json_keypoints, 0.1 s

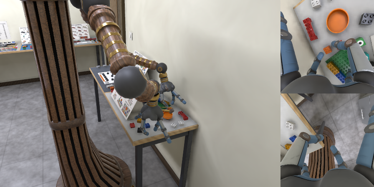R 326 -339 118, 0 0 -100, -96 -27 0, 41, tips 0 -31 179, 146 0 157, 0 30 179, -145 0 159. L 627 -32 71, 13 -32 -94, -93 -37 0, 44, tips 0 32 179, 146 0 158, 0 -32 179, -143 0 160. Base. Camera -111 -1227 864, 34 82 -45, 92 -38 0
{"right": {"points": [325.7, -339.5, 238.5, 355.3, -331.0, 118.5, 296.4, -347.6, 118.4], "thumb": [0.0, -30.6, 179.2], "index": [146.1, 0.0, 157.4], "middle": [-0.1, 30.2, 179.0], "ring": [-144.5, 0.3, 159.0]}, "left": {"points": [611.5, 5.5, 183.8, 596.9, -44.2, 71.0, 656.4, -20.7, 71.1], "thumb": [0.0, 32.0, 179.2], "index": [145.8, 0.0, 157.8], "middle": [-0.2, -31.6, 179.2], "ring": [-143.4, 0.5, 160.0]}, "base": [0.0, 0.0, 0.000]}

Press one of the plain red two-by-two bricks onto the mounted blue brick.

{"right": {"points": [325.9, -339.6, 238.4, 355.8, -331.0, 118.4, 296.5, -347.8, 118.3], "thumb": [0.0, -31.4, 179.2], "index": [146.3, 0.0, 157.1], "middle": [0.4, 30.5, 178.9], "ring": [-146.1, 0.3, 157.6]}, "left": {"points": [611.8, 5.4, 183.5, 597.1, -44.4, 70.6, 656.7, -20.8, 70.7], "thumb": [0.0, 32.1, 179.1], "index": [145.8, 0.0, 157.9], "middle": [-0.2, -31.7, 179.1], "ring": [-146.4, 0.0, 157.0]}}
